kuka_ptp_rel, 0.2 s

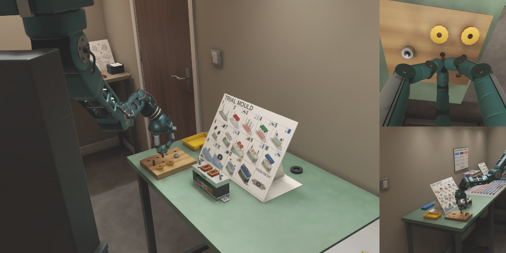R joints -6 36 54 -38 -78 -105, 598 -15 83, 0 0 -100, -42 91 0, 4, tips 0 -8 152, 10 5 152, -11 6 152. Torso joints 831. Base. Camera -632 -500 746, 88 26 -39, 25 -97 -7

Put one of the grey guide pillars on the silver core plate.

PTP_REL {A1 2.47, A2 -4.36, A3 10.18, A4 0.09, A5 -5.89, A6 -1.83}
GRIP(0.0)
